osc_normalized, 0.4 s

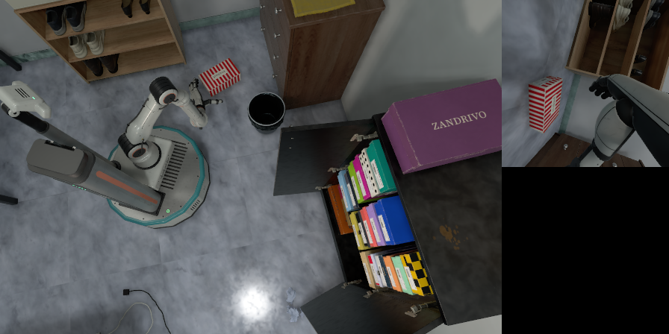R 596 -176 282, 83 -32 -46, 37 93 0, 136, tips 21 -34 164, 30 167 165, 5 167 166, -18 167 161, -40 164 133. Base. Camera -288 -787 1987, 26 12 -96, 27 -96 -5

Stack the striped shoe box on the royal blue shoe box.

[0.357, 0.236, -0.385, 0.003, 0.023, -0.175, -1.00, 0.000, 0.000, 0.000, 0.000, 0.000, 0.000, 0.000, 0.000, 0.000, 0.000, 0.000, 0.000, 0.000, 0.000, 0.000, 0.000, 0.000, 0.000]
